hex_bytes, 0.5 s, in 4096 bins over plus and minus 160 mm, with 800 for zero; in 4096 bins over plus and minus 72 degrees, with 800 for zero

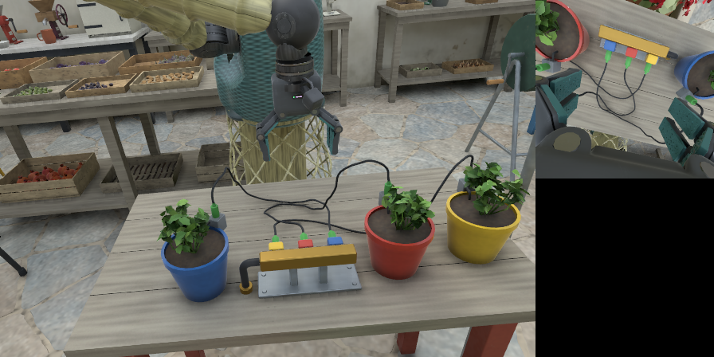R 34 321 611, 1 100 -1, -100 1 -4, 112. Camera 588, -4 52 85, 100 8 0

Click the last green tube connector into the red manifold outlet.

7D27FE660800800800000
